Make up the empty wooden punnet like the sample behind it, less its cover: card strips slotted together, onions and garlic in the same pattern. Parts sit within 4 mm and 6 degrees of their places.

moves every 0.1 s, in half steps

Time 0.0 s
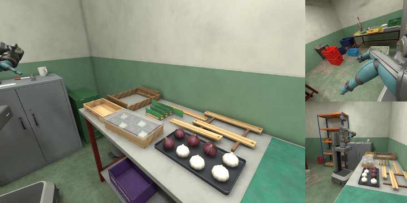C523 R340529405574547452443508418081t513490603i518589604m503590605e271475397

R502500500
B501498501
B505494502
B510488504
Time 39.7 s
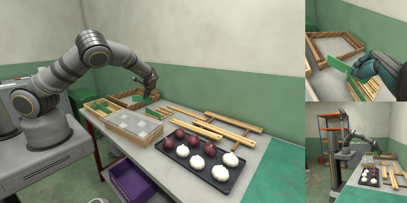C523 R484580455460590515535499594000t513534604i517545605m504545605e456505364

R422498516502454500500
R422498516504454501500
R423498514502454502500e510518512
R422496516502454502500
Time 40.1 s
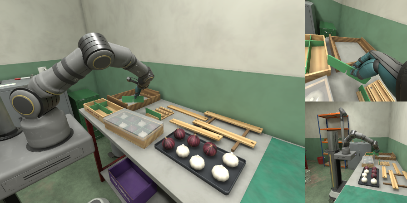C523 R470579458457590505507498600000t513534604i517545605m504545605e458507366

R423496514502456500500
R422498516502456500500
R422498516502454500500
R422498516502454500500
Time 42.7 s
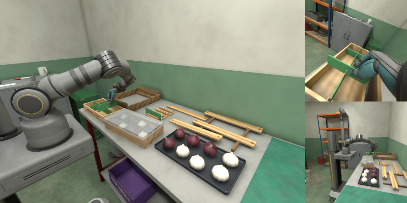C523 R428590465465590474431494572000t513534604i517545605m504545605e458520388

R500512498
R500514498
R500514500
R500512500
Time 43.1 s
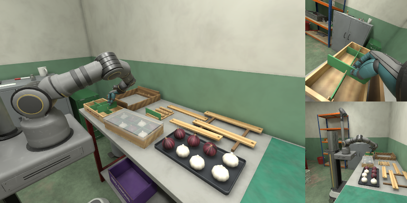C523 R427593464465590473431495572000t513534604i517545605m504545605e458521389

R500512500
R502512498
R500514498
R500514498
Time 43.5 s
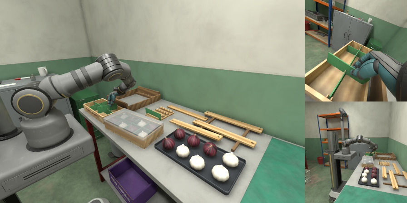C523 R427595464465590473431494572000t513534604i517545605m504545605e458523389

R500514500
R502512500
R500498500
R500498498
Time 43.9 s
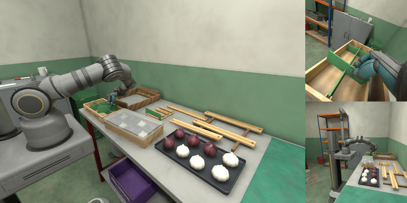C523 R427596465465590473431494572000t513534604i517545605m504545605e458523390

R500498498
hold
hold
hold
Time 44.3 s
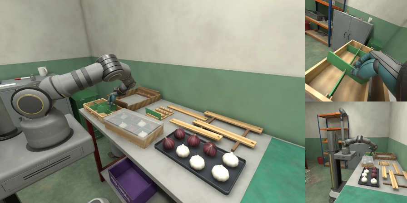C523 R427596464465590473431494572000t513534604i517545605m504545605e458523389

hold
hold
hold
hold
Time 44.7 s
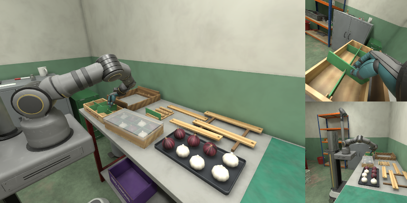C523 R427596464465590473431494572000t513534604i517545605m504545605e458523389

hold
hold
hold
R500500498504494499500
R500502498508490499500
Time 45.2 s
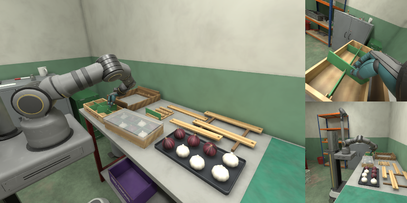C523 R427596464466590474429494570000t513534604i517545605m504545605e458523389

R501502496510488502500
R501504496508490501500
R500506498
R500510498502496500500
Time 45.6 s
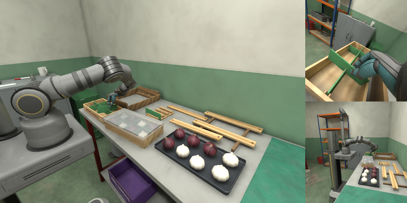C523 R427596464467591476426490566000t513534604i517545605m504545605e459524389

R500514498
R500500500500500500500
R500498498t501511496
hold
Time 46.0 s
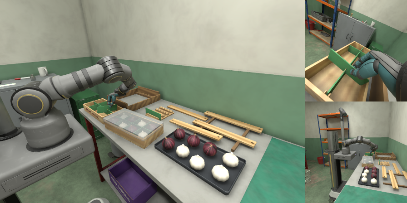C523 R427596464466591476426490566000t514534604i517545605m504545605e459525389

hold
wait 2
R500500498500498500500
R500496498502496498500
R498494498502496498500
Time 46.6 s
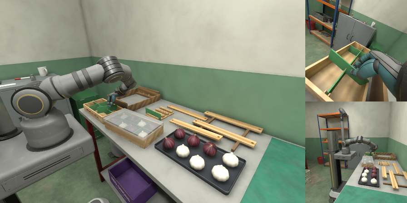C523 R427596464467591476425490565000t514534604i517545605m504545605e459525389

R498494498502494498500
R500496498502492498500
R500498500502492498500
R500500500502492498500
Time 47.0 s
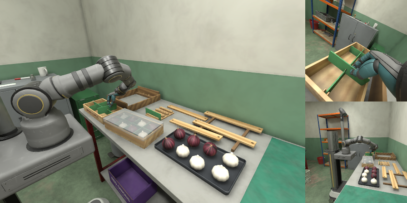C523 R427595464469592476422490562000t514534604i517545605m504545605e458524390

R500500498502492498500
hold
R500498498502496500500t500511496
R500498500
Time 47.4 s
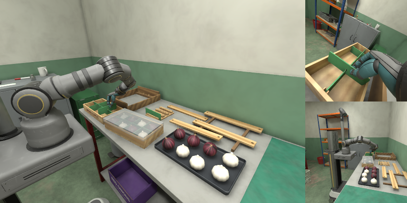C523 R427595464470592476420490559000t513534604i517545605m504545605e458525390

hold
hold
hold
R500500498500504498500
R500500498500510498500
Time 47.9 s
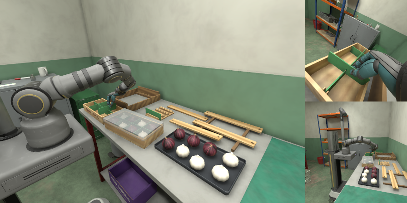C523 R427595464470593476420490559000t513534604i517545605m504545605e458525390

R500502498500514498500
R500502500500514498500
R500504500500510498500
R500504500
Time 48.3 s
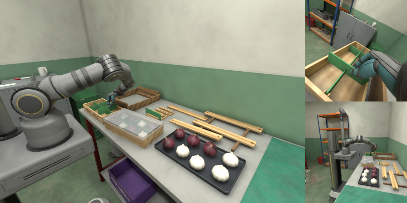C523 R427596464470593479425491565000t513534604i517545605m504545605e459523388

R500506500
R500510500500502500500
R500512500
R500512498
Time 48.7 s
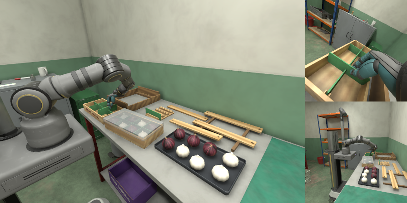C523 R427598464470593479426491566000t513534604i517545605m504545605e459523388

R500512498
R500512498
R502514500
R502514500
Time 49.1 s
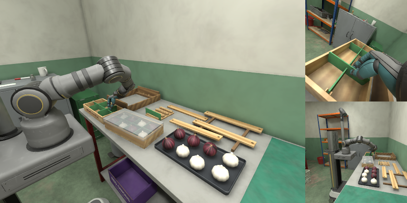C523 R427600464470593479426491566000t513534604i517545605m504545605e459525389

R500514500
R500512498
R502510498
R502510498
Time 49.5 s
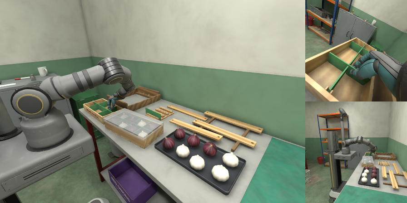C523 R427602464470593479426491566000t513534604i517545605m504544604e459526389

R500498500
R500498500
hold
hold
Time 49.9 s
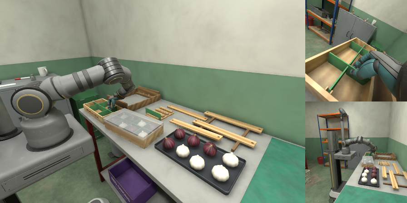C523 R427602464470593479426491566000t513534604i517545605m504545604e459526389

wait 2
Rt500508497i500493497m500498499
Rt500502500i500498500m500499500
Rt500499500i500501500m500501500
Rt500499500i500501500m500501500
Rt500498500i500502500m500502500
Rt500498500i500502500m500503500
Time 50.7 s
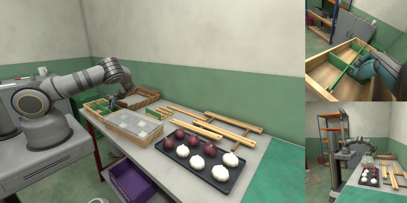C523 R427602464470593479426491566002t513532604i517547606m504546605e459526389

Rt500496500i499504500m500504500
Ri500505500m500504500
Rt500497500m500503500
hold
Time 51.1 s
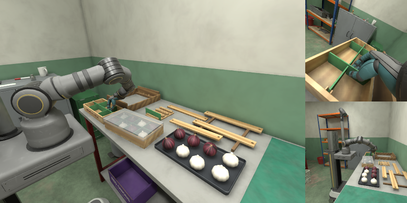C523 R427602464470593479426491566009t513528604i517551606m504550605e459526389

R502494498m500501501
R502478498t500499500
R504456499m500501500
R511432496500506500500
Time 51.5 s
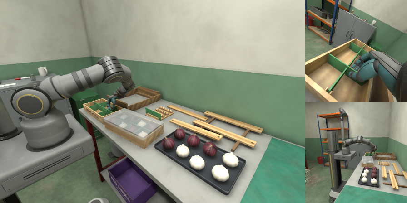C523 R427600464470593479426491566012t513527604i517552606m504552605e459524388

R524424492500516502500
R545438485499528504500
R560462479497538506500
R571482477497542506500
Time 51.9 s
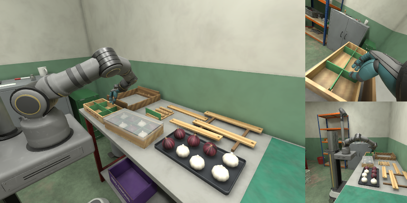C523 R434588462466593483436490577013t513527604i517552606m504552605e460516380

R573490477495544505500
R573496477497544506500
R575498478497546506500
R573500477497546506500
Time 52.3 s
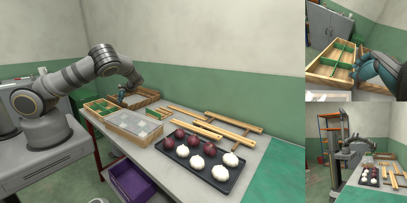C523 R445587459460591491457490590013t513527604i517552606m504552605e461514371

R573500477495544505500
R571500477495544505500
R571500477497544506500
R571500477497546504500
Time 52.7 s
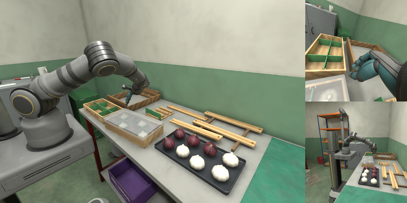C523 R459587455455589502488492599013t513527604i517552606m504552605e461512364

R573498477497546504500
R573498477495544503500
R573500477497544506500
R571500477497544506500
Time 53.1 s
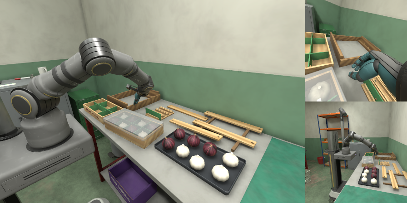C523 R472587451455588512516494599013t513527604i517552606m504552605e459510359

R571500477497546506500
R571500477495546503500
R570500479495544503500
R568502479497544504500
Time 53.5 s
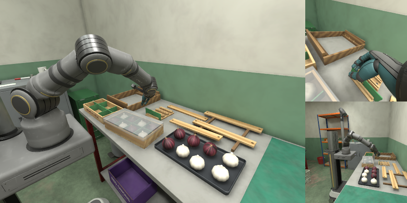C523 R485587447457587523543497590013t513527604i517552606m504552605e458508356

R568504479497544506500
R564508478497542506500
R560510481497538504500
R551516484498532502500
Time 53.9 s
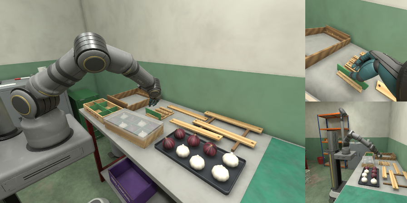C523 R497588444461586532565501576013t513527604i517552606m504552605e458507356

R540520488498526502500
R524524492498516502500
R511524496
hold
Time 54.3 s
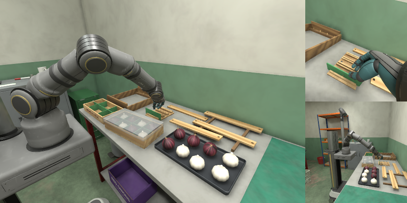C523 R502592442464586536574503568013t513527604i517552606m504552605e458508357

hold
hold
R500500500
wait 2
R502500502500502500500
hold
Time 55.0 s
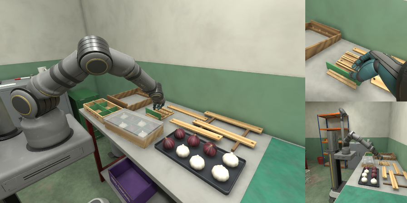C523 R502593442465587536574502568013t513527604i517552606m504552605e459509357

hold
R500500500
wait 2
R495512503
R491524507498498500500
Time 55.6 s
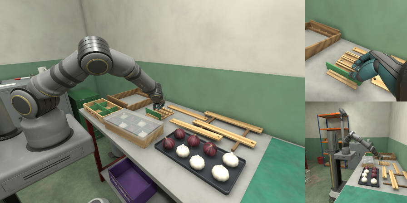C523 R502594443465586536574502567013t513527604i517552606m504552605e459509357

R490534509
R490536509
R493532505
R495524503
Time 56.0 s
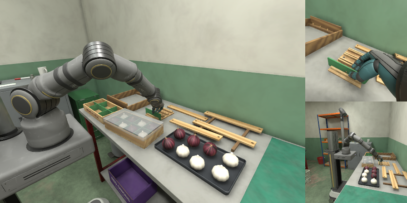C523 R500600444465587535574503568013t513527604i517552606m504552605e461513358

hold
R500504502
hold
Rt499502500i500496499m500498500
Rt499504500i500494499m500496500
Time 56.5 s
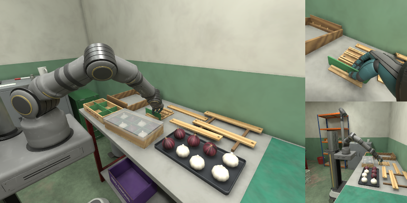C523 R500601444465587535574503568010t513528604i517550605m504551605e461514359

Ri500494500m500496500
Rt500504500m500496500
Rt500504500i500495500m500496500
Rt500504500i500495500m500496500
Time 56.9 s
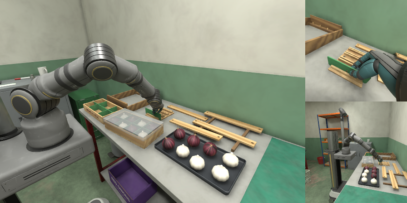C523 R500601444465587535574503568001t512532605i517545606m504546605e461514359

Rt500501500i500498500m500495500
Rt500503499i500497499m499500500
Rt501508497i500494498m500499499
Rt502514495i500492496m500498498
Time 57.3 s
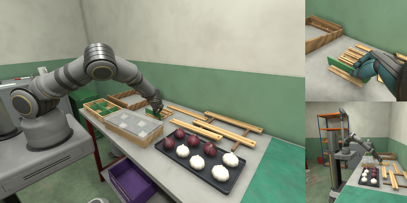C523 R500601444465587535574503568000t513532604i518544606m503545605e461514359

R500496500t502514495i499491496m500497498
R500482500i499490496m500496498
R498460500
R496428501500498500500t501513495
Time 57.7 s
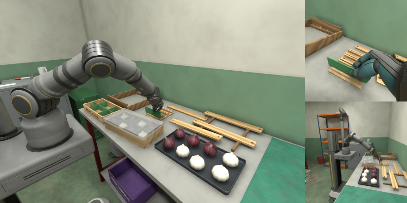C523 R500597444465587535574503568000t513533604i519543606m503545605e460512359

R487406506502492502500
R463408514502480500500
R440426523502468500500
R424452530502458500500
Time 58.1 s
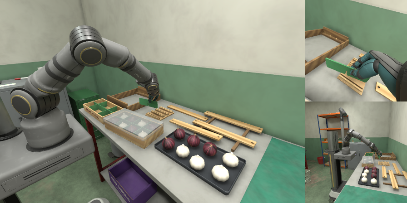C523 R495583446462587532566502575000t512533604i519543606m503545605e455503358

R420472533502456500500
R420486533504454501500
R420494533504454501500
R420498533504454501500
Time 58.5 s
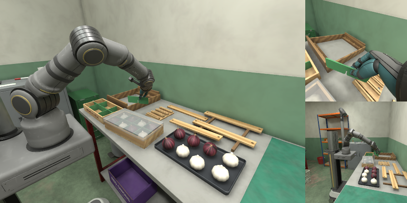C523 R478579453453586520540500592000t512533604i519543606m503545605e455503360

R418500533502456500500
R418500531502456500500
R418498533502456500500
R420500533502456500500
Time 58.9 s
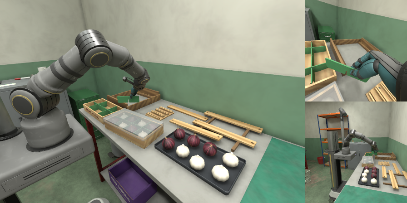C523 R465579457450586509517499599000t512533604i519543606m503545605e456505364

R420500533504456501500
R418500533504456501500
R418498533504456503500
R418498533502456500500
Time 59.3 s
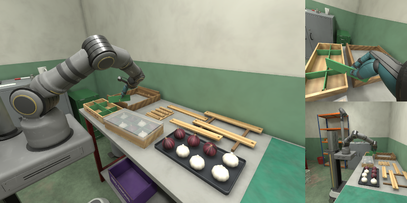C523 R450579463449586497489497599000t512533604i519543606m503545605e457508372

R418500533502456500500
R418500533502456500500
R416500533504456501500
R416502533504456501500
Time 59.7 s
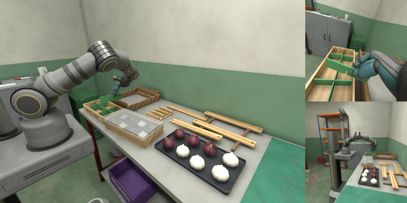C523 R433579469452586482459496591000t512533604i519543606m503545605e457512382

R418506531504456501500
R422512530502458500500
R429520527502462500500
R442530523502470500500
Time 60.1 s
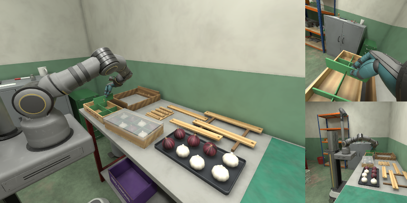C523 R419582474458586472437494577000t512533604i519543606m503545605e453517394

R457538515502476500500
R474536510t502513495i498490495
R487528504
R498516502500498498500
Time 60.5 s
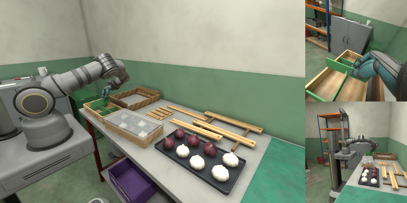C523 R414588476460586469431494572000t512533604i518543605m503545605e451523401

hold
hold
R500498498
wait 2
R502500498500504500500
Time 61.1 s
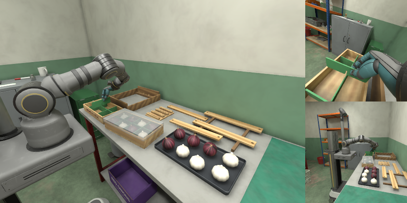C523 R414589476461587469430494571000t512533604i518543605m503545605e451523401

R502500500498506498500
R502502500499510496500
R500502500497510495500
R500504498497510495500
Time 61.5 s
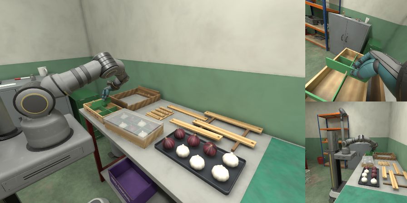C523 R415589476461587470433496574000t512533604i518543605m503545605e451522400

R502504500497508495500
R502508500499506496500
R500510500
R500512500500502500500
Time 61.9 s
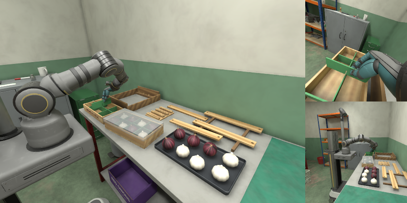C523 R415591477462588470437499578000t512533604i518543605m503545605e451520400

R500512498
R502512498
R502512498
R502512500
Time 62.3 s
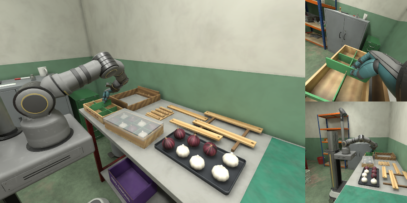C523 R415593476462587470437499578000t512533604i518543605m503545605e451522400

R500512500
R500512500
R500514498
R500514498
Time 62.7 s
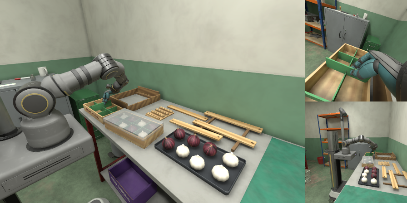C523 R415596477462587470437499578000t512533604i518543605m503545605e451523401

R500514498
R502512500
R502512500
R500512500
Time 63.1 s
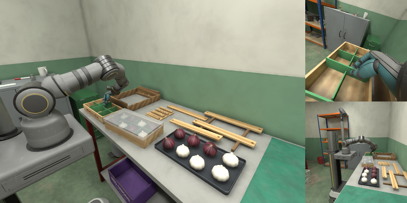C523 R415598477462587470437499578000t512533604i518543605m503545605e451525401

R500512498
R500512498
R502512498
R502512500
